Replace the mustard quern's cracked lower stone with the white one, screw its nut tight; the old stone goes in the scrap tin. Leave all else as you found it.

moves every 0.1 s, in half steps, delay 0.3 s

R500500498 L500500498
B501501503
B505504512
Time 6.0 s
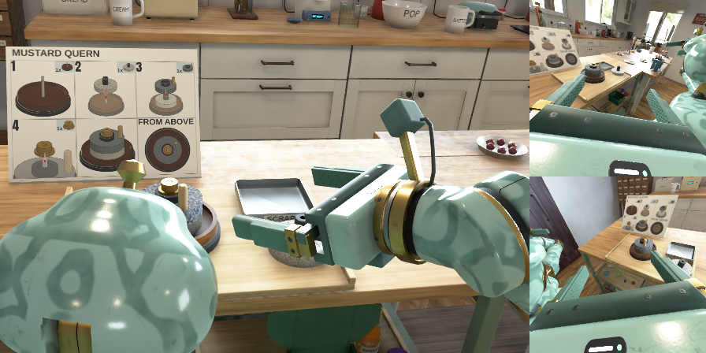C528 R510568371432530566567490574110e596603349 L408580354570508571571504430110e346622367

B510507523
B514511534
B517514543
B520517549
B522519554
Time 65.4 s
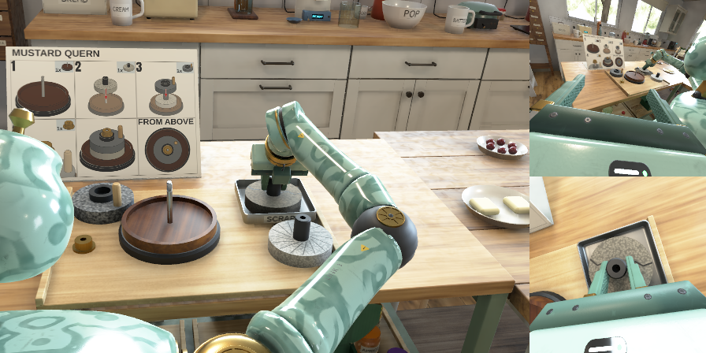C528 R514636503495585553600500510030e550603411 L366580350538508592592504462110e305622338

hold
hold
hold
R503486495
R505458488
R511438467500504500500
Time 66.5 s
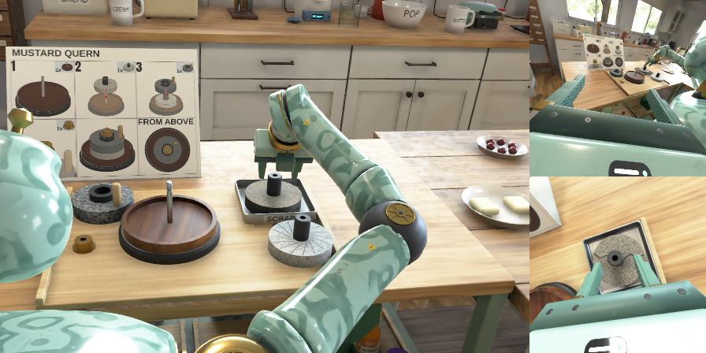C528 R517623494497584554600500506056e556599404 L366581350538508592592503462110e305622339

R530502407496508499500
R523506426496506499500
R514508452496504501500
hold
hold
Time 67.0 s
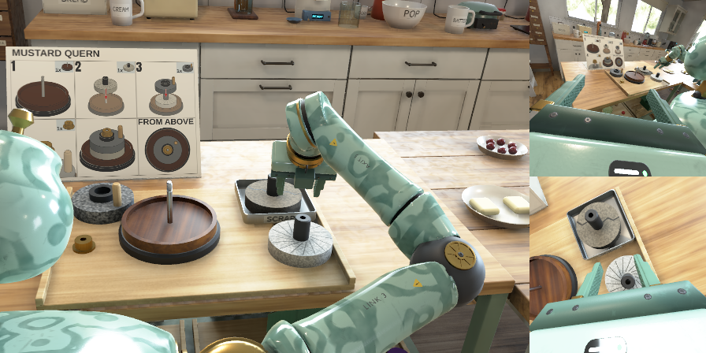C528 R526621468502585552600499498056e569604388 L366580350538508592592504462110e305622338

R499500498
hold
hold
hold
hold
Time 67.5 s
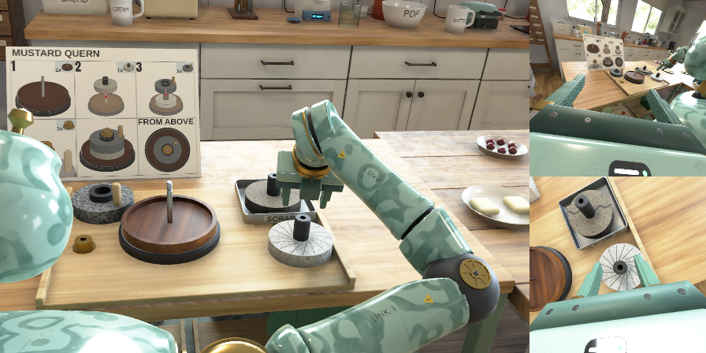C528 R527622464502586551600500496056e570605386 L366580350538508592592503462110e305622338

hold
hold
R503500501
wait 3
R499516498500500500492
R500536500
R501552502
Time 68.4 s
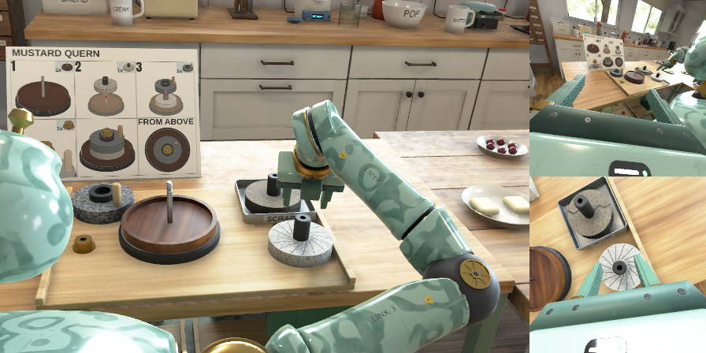C528 R527623464502586551600500497056e570605386 L366580350538508592592504462110e305622338

R502556499
R499546498
R500530500
R500516500
hold
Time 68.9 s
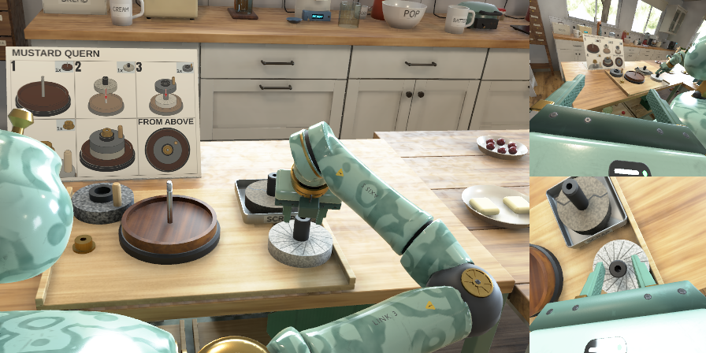C528 R527634464502586551600500496048e572609384 L366580350538508592592503462110e305622338

hold
hold
hold
R502498499500500500460
R502498499500500500460
R499498498500500500460
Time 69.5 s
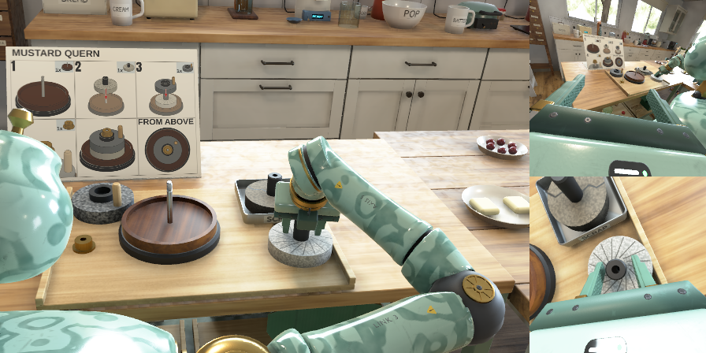C528 R527637464502586551600500497048e572610384 L366580350538508592592504462110e305622338

R502498499500502500490
R502482499500502500490
R500456500500500500490
R494420500502494499500
R483394499504486499500e483460518
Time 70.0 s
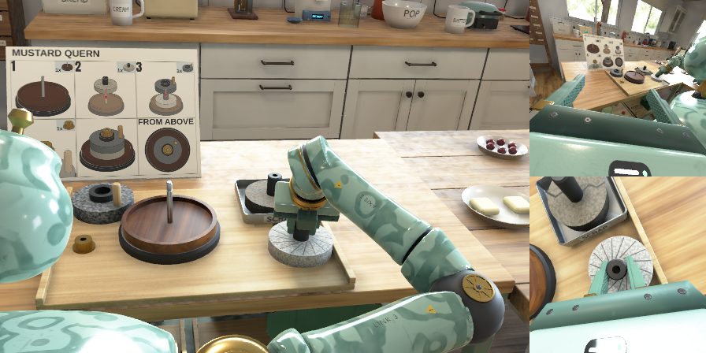C528 R527637464502587550600500496029e572610384 L366581350538508592592503462110e305622338

R465392501504480499500e477450526
R444392501502478499500e469448535
R421412504502478499500e461448542
R406436506503478501500e458452540
R395460508503478501500
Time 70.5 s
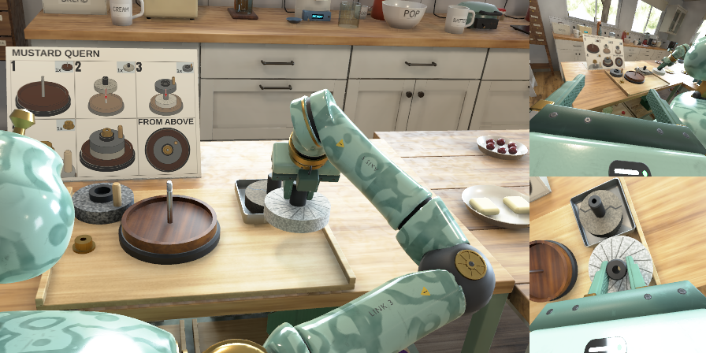C528 R520614465496587550600500509029e566599391 L366580350538508592592504462110e305622338

R391476507502478499500
R389488507502478499500
R389492507503478501500
R393492506503478501500
R395494506502478499500
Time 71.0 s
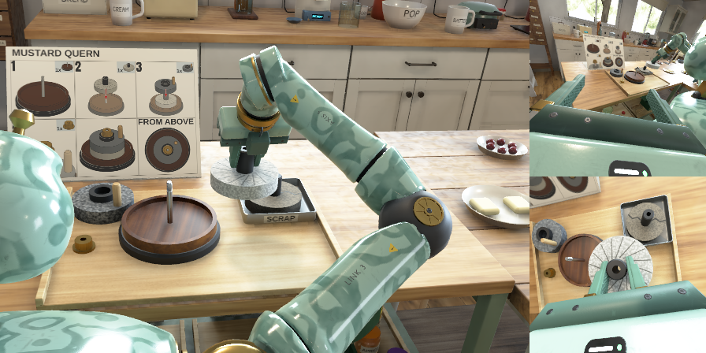C528 R493605467485587548596500529029e553590403 L366580350538508592592504462110e305622338

R408496506502482499500
R428498504503486501500
R454498500503492501500
R480494498
hold
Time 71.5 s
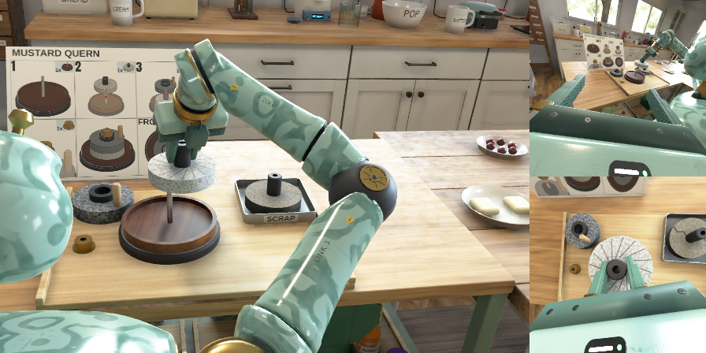C528 R467606470477586545589500546029e539587413 L366581350538508592592503462110e305622338

hold
hold
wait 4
R503504495500500500500
R503518497498500501500
R501530497
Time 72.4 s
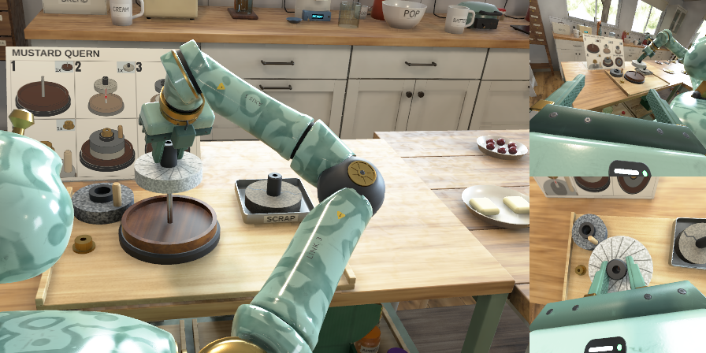C528 R465606470477586545589500547029e537587414 L366580350538508592592503462110e305622338

R501536496499500498500
R501544496
R501550496
R501554497
R503550495
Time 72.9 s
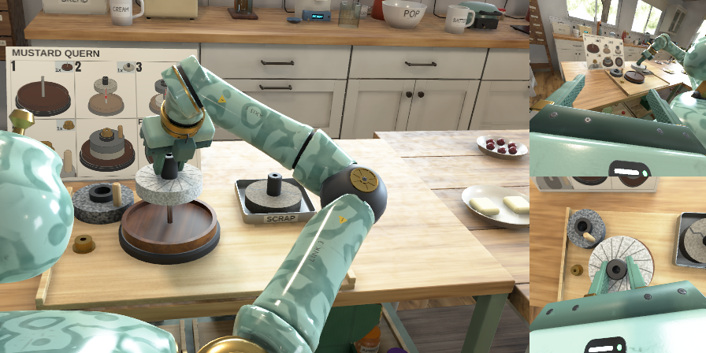C528 R465615470477587544589500547029e539592415 L366581350538508592592503462110e305622338

R503540495
R501528496
R501512496
hold
hold
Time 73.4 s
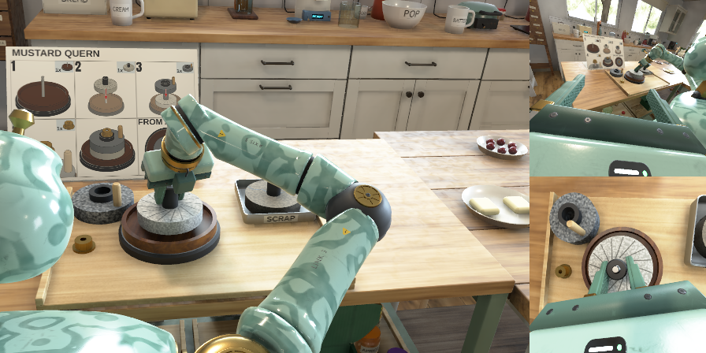C528 R465629470477587544589500547029e542599416 L366580350538508592592503462110e305622338

R501502497500500500540
hold
hold
hold
R498494501
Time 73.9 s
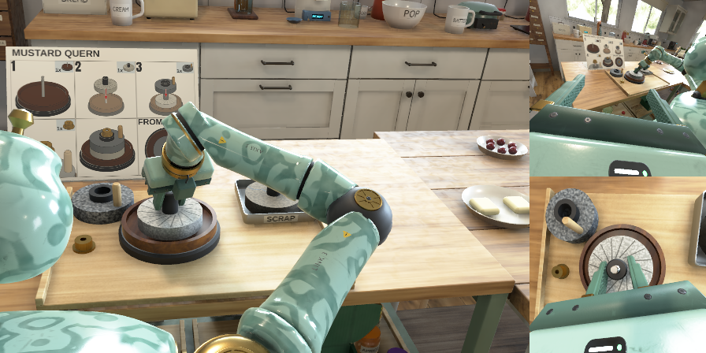C528 R465630469476587544588500547065e542599416 L366580350538508592592503462110e305622338

R489476505
R476456512
R449454524502494499500
R424464538503490501500e427470527
R412480546503488501500e415482531
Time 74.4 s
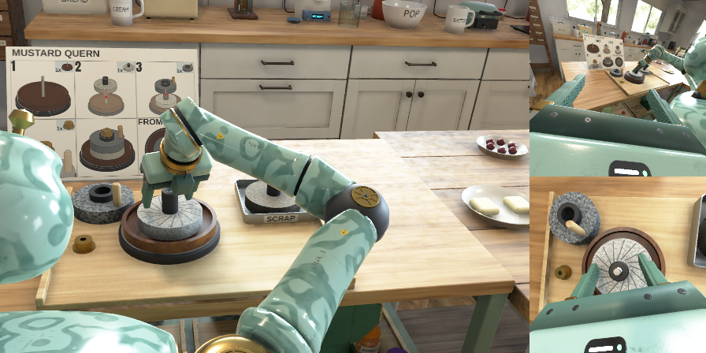C528 R463626471477587544588500547069e539597417 L366580350538508592592504462110e305622338

R408490548505488503500
R409498545505488503500
R415500543505488503500
R430502537505490503500
R450504526505494503500
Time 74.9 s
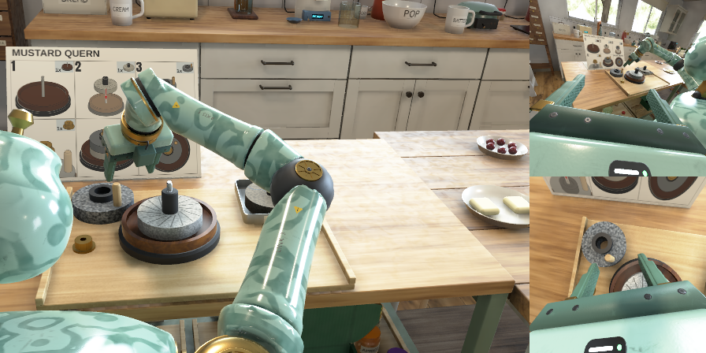C528 R440621483471586543583500556069e516593425 L366581350538508592592503462110e305622338

R473504513
hold
R500498500
hold
hold
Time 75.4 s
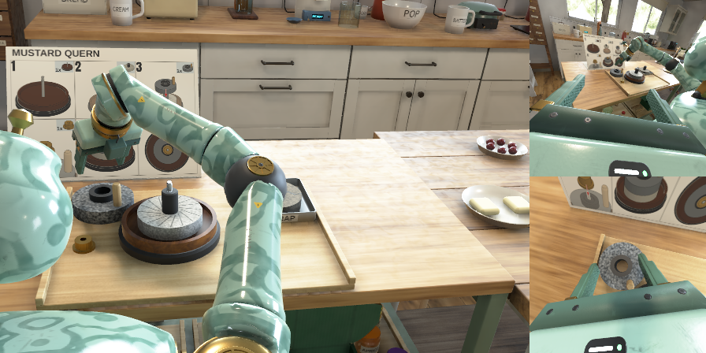C528 R428622489468584543580500560069e505594427 L366581350538508592592503462110e305622338

hold
R502518499
R500538500
R500554500
R500556500
R499548498
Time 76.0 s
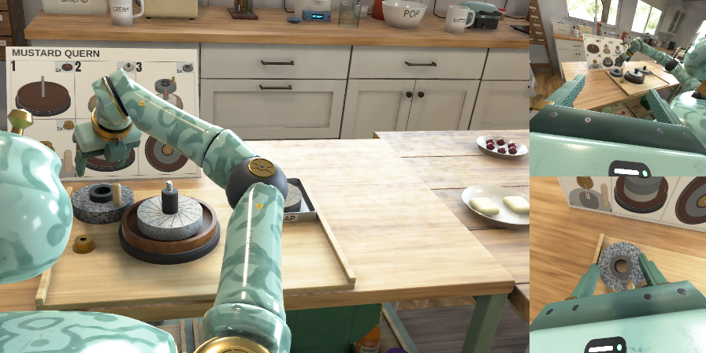C528 R428626489468584543580500560069e506597427 L366580350538508592592503462110e305622338

R500534500
R502516499
R501504497
hold
hold
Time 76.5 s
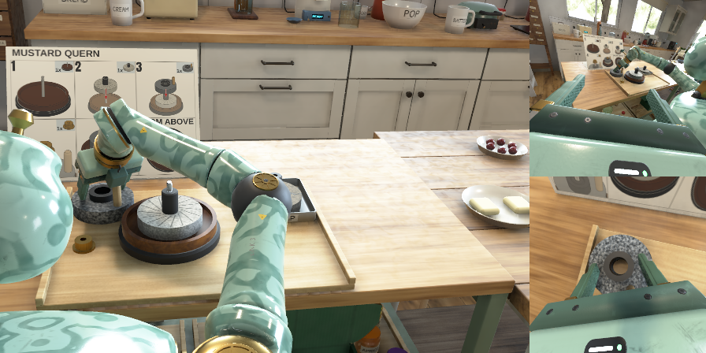C528 R428637489468584544580500560069e507603429 L366580350538508592592503462110e305622338

hold
R500498500500500500460
R500498500500500500460
R499498498500500500460
R499498498500500500490
R501482497500500500490
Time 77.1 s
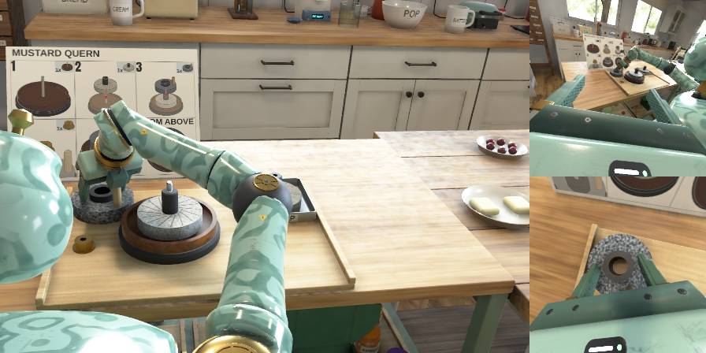C528 R428637489468584543580500560049e507603429 L366580350538508592592503462110e305622338

R501452497500500500490
R507414496502504499500
R517384486503510501500
R535384477503516501500
R553398469501516502500
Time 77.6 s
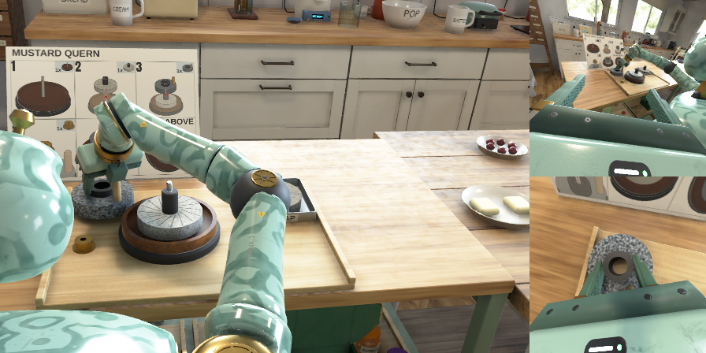C528 R429629489469585543581500559050e506598428 L366581350538508592592503462110e305622338

R573420460501516502500
R588442452501516502500
R597464447500518500500
R600482444500518500500
R591494449500514500500
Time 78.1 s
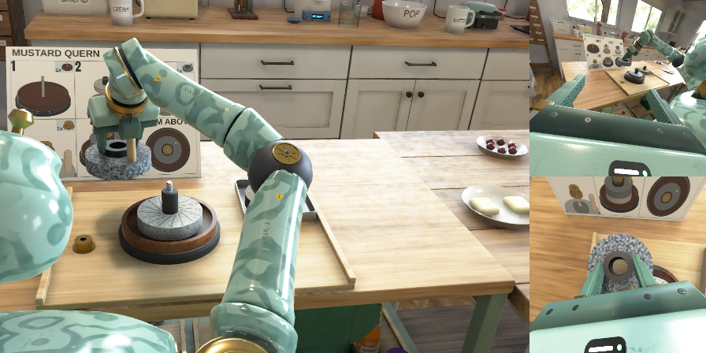C528 R444607480475584548589500546050e518585421 L366580350538508592592503462110e305622338

R573500458500510500500
R546500473500506500500
R521498485500504500500
hold
hold
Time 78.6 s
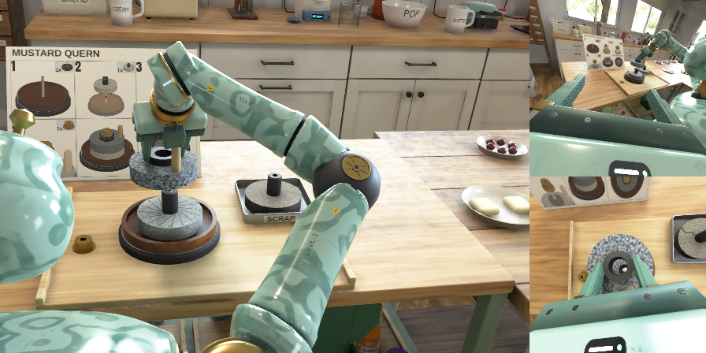C528 R465606469481585550593500536050e537585414 L366580350538508592592504462110e305622338

R499494498503500501500
hold
hold
R501504497502500499500
R503518497501500497500
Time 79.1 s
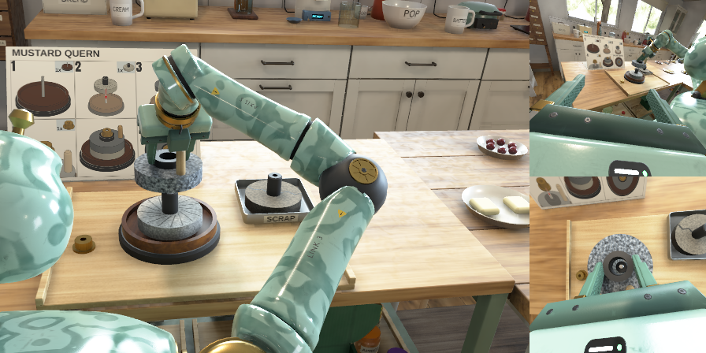C528 R465606469481584550594500535050e537585413 L366580350538508592592503462110e305622338

R503530497
R501536496
R501544496
R501548496
R501540496
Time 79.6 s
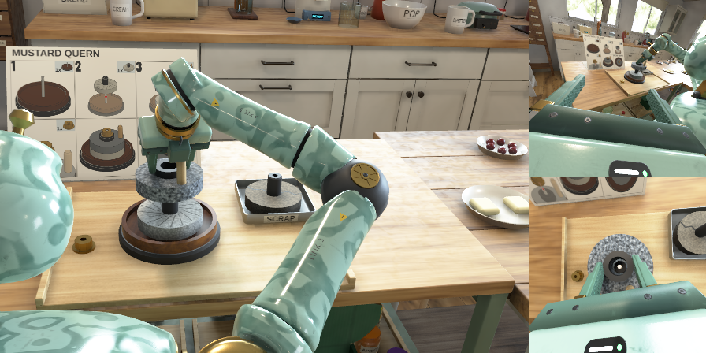C528 R466613469482584551594499535050e539589414 L366580350538508592592503462110e305622338

R501528496
R501510496
hold
hold
hold
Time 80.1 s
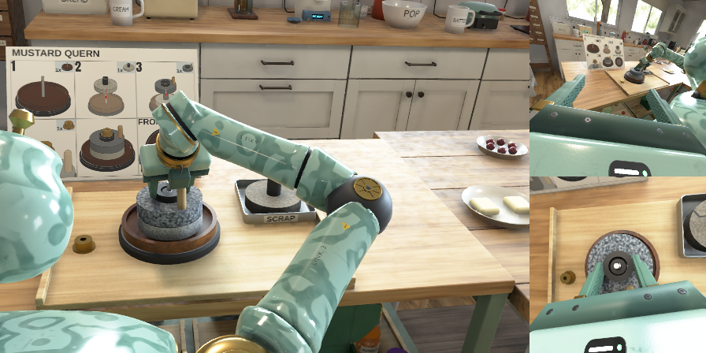C528 R466624469482584551594499535050e541594415 L366580350538508592592503462110e305622338

R499500498499500498516
hold
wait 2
R502484499
R499458498
R489446493497494497500
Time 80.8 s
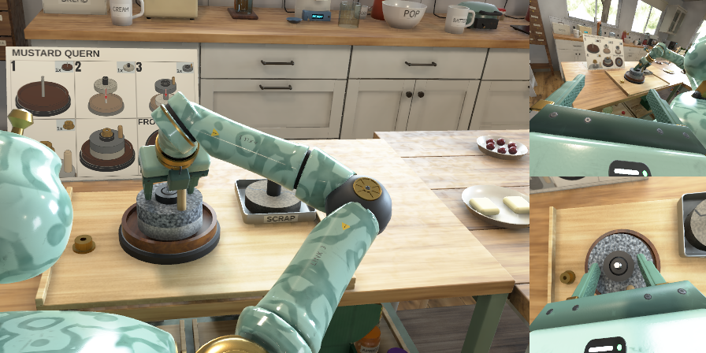C528 R465624469482584550594499535066e541594415 L366581350538508592592503462110e305622338

R473450487493482492500
R459468482488474487500
R449486478485472486500
R445496477485472486500
R442502476485472486500
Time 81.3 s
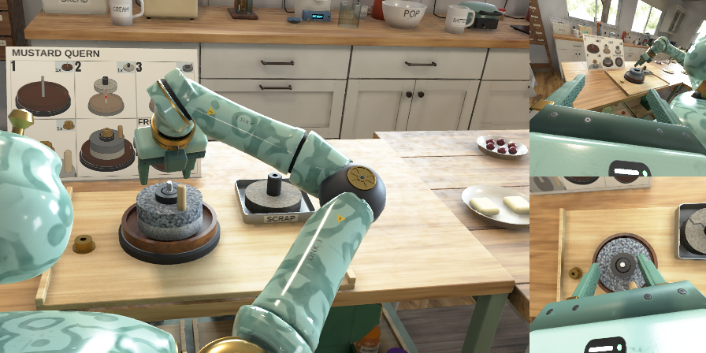C528 R462614467482587546590496543066e534587416 L366580350538508592592504462110e305622338

R442504476485472486500
R445506477486472488500
R447510477486472488500
R449516476485472486500
R449522478485472486500
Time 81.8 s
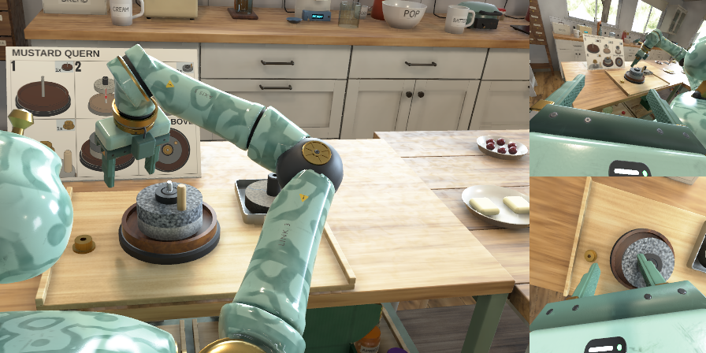C528 R447614461484595528575493566066e518581419 L366581350538508592592503462110e305622338

R454530479485470486500
R461538481485470486500
R470546484486472488500
R479546488488476489500
R492542494491482490500
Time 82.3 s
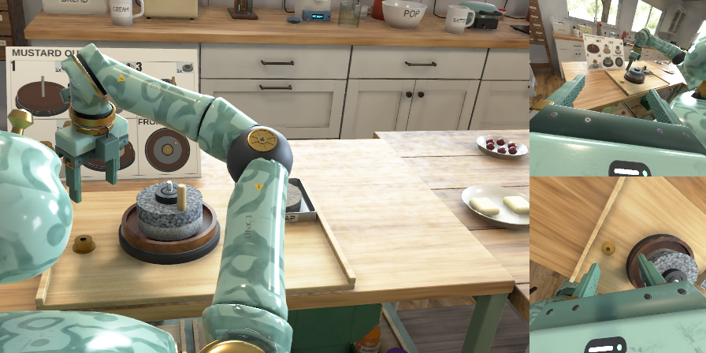C528 R433620455492599510553495585066e501581421 L366580350538508592592503462110e305622338

R499530496494488494500
hold
hold
R499498498
hold
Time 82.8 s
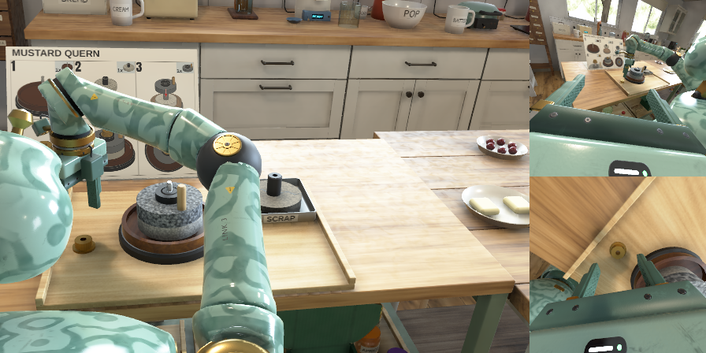C528 R430631453500600500537500593066e495584423 L366581350538508592592503462110e305622338

hold
hold
R502516499500500500478
R500534500
R500548500
R500550500
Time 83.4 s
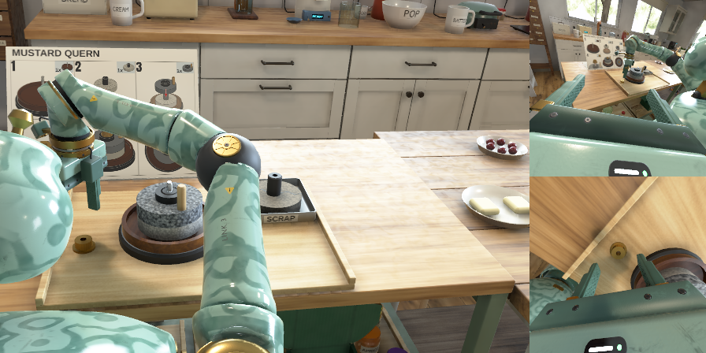C528 R430632453500600500537500593051e495585423 L366580350538508592592503462110e305622338

R500544500
R500530500
R499514498
R501504497
hold
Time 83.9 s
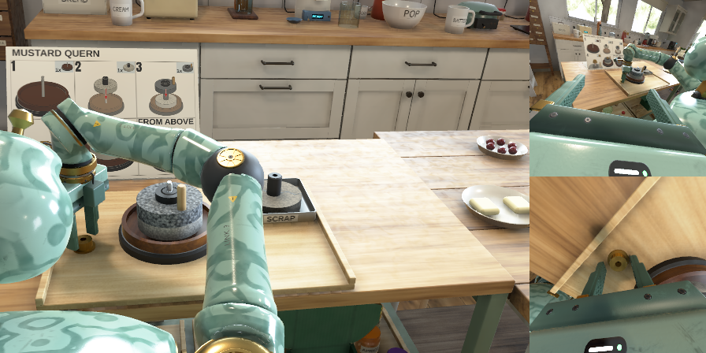C528 R429644454500600500537500593044e496592426 L366580350538508592592503462110e305622338

hold
hold
R500498500500500500460
R500498500500500500460
R499498498500500500470
hold
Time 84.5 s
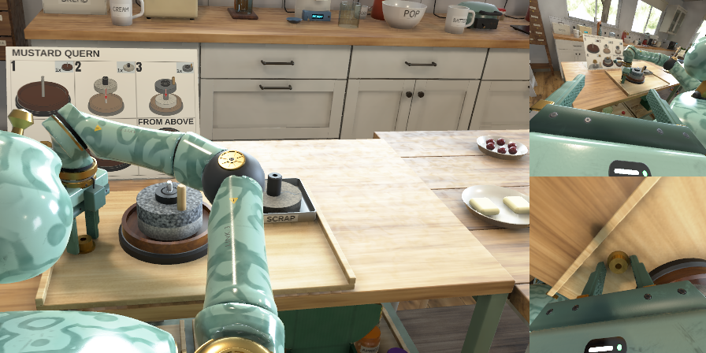C528 R430644453500600500537500593043e496592426 L366580350538508592592503462110e305622338

R499484498
R502460499
R504432499500492500500
R506414500500480500500
R514406504500470500500
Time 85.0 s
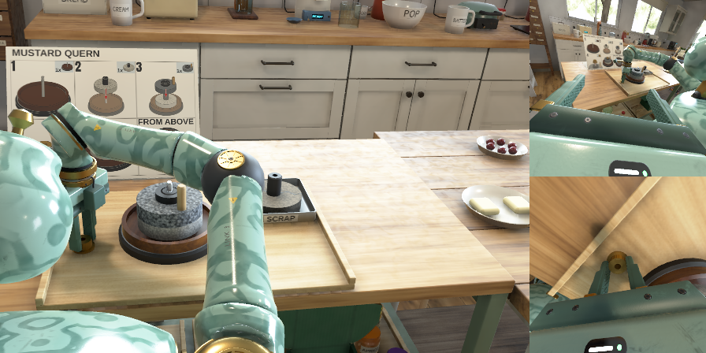C528 R429642454500600500537500593029e496590425 L366581350538508592592503462110e305622338

R523406507500466500500
R540416513502466499500
R558430519502466499500
R574450527500466500500
R584472533499464498500
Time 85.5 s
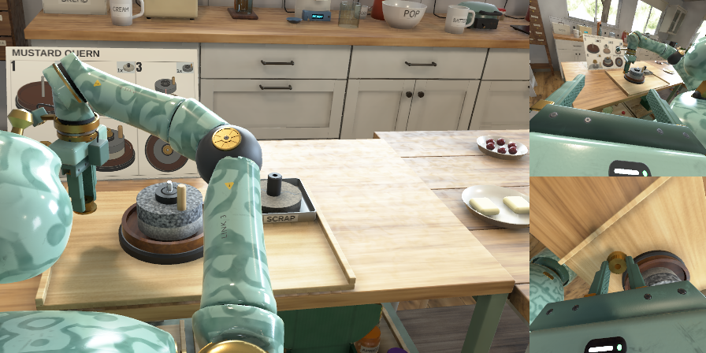C528 R433619455500600500515500599029e496577419 L366580350538508592592503462110e305622338

R588490533499464498500
R590498533499466498500
R580500529500470500500
R562502523502478499500
R540504515501488497500
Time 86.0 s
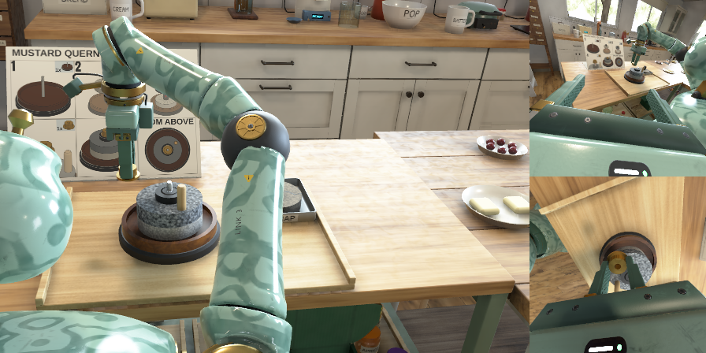C528 R454611463500600499482501598029e508573416 L366581350538508592592503462110e305622338

hold
hold
R499498498500500500500
hold
hold
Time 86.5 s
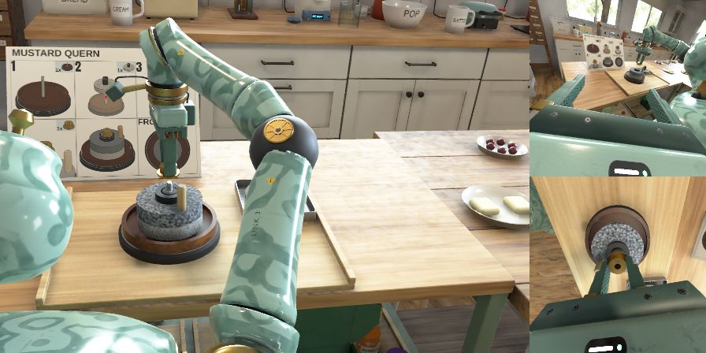C528 R466612468500600500469501595029e513574416 L366580350538508592592503462110e305622338

hold
R502510499
R504524499
R501526497
R501518497
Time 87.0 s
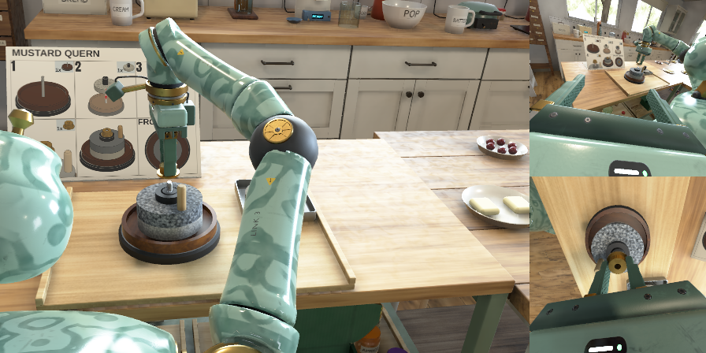C528 R466612468500600500469501595029e513574416 L366580350538508592592503462110e305622338

R499516498
R499516498
R501508497
R501500497
hold
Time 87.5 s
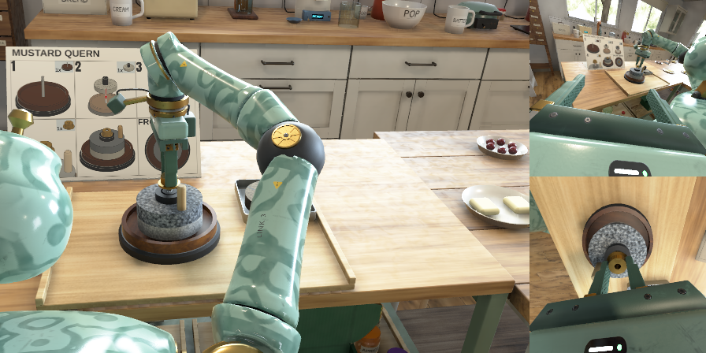C528 R466618468500600500469500595029e516577418 L366580350538508592592503462110e305622338

hold
R501500497500542500500
R501500497500586500500
R501500497501604502500
R501500497501604502500
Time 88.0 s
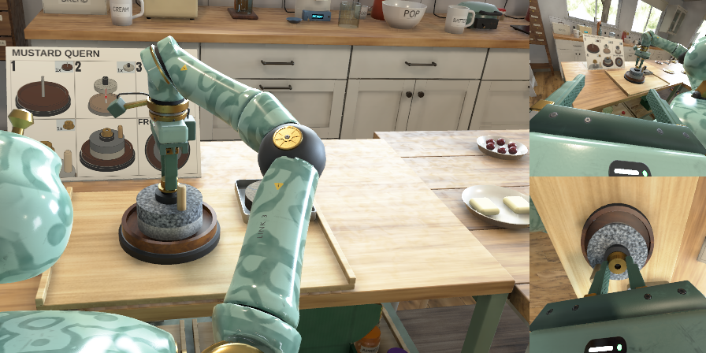C528 R466619468500600500480500598029e516577418 L366580350538508592592503462110e305622338

R501500497500604500500
R501500497498604501500
R501500497498606501500
R501500497498606501500
R501500497500604500500
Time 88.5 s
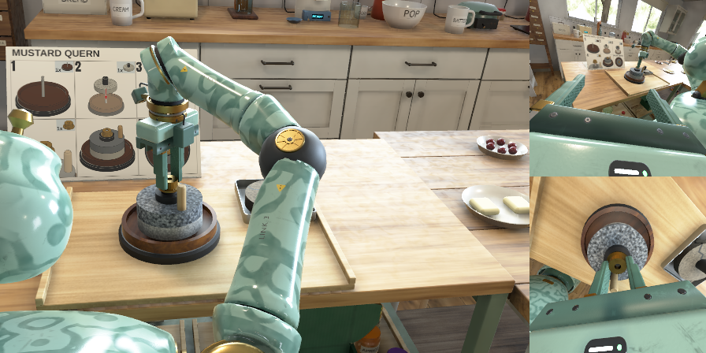C528 R466619468500600500569500573029e516579418 L366580350538508592592503462110e305622338

R501500497500604500500
R501500496498604501500
R501500496498602501500e502516508
R501500496500602500500
R501500496500604500500
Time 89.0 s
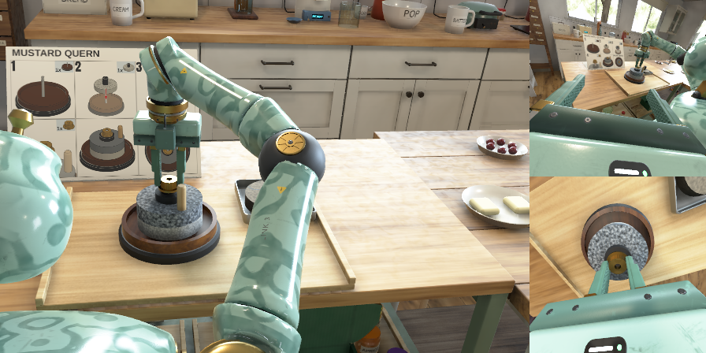C528 R466619468501600500599499483029e516581419 L366580350538508592592503462110e305622338

R501500496499604503500
R501500496499604503500
R501500496500604500500
R501500496500604500500
R501500496498604501500
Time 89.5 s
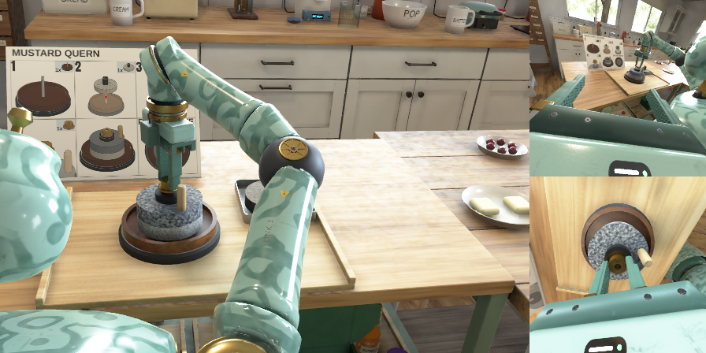C528 R466619468500600499543499409029e517584421 L366581350538508592592503462110e305622339

R501500496498602501500
R501498496498602501500
R501498496498604501500
R501498496498604501500
R501498496498596501500
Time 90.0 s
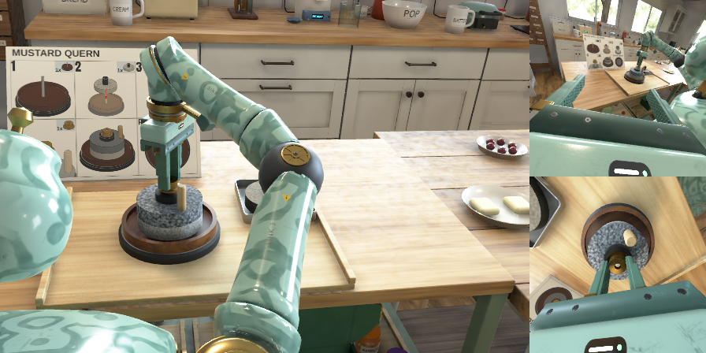C528 R466619468501600499450500413029e517587422 L366581350538508592592503462110e305622339

R501498496498560501500
R501498496500522500500
hold
hold
R501500496498500501513
